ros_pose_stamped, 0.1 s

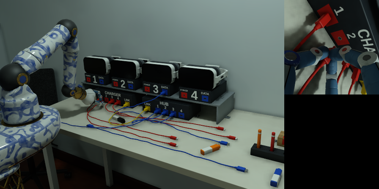R 616 114 32, 85 0 -52, 26 -86 43, 5, tips 0 -13 145, 5 1 142, -12 7 146. Base. Camera -526 -1036 612, 76 56 -33, 58 -81 -6
pose: {position: {x: 0.6157, y: 0.1140, z: 0.0319}, orientation: {x: 0.843, y: 0.226, z: 0.471, w: 0.129}}
gripper: {position: 0.0051}
thumb: {thumb_x: 0.0000, thumb_y: -0.0128, thumb_z: 0.1450}
index: {index_x: 0.0053, index_y: 0.0012, index_z: 0.1416}
middle: {middle_x: -0.0117, middle_y: 0.0066, middle_z: 0.1457}
base: {forward: 0.0000, left: 0.0000, turn_left: 0.000}

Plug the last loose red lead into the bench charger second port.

pose: {position: {x: 0.6222, y: 0.1143, z: 0.0326}, orientation: {x: 0.843, y: 0.227, z: 0.471, w: 0.129}}
gripper: {position: 0.0000}
thumb: {thumb_x: -0.0010, thumb_y: -0.0078, thumb_z: 0.1431}
index: {index_x: 0.0055, index_y: 0.0028, index_z: 0.1423}
middle: {middle_x: -0.0057, middle_y: 0.0007, middle_z: 0.1416}
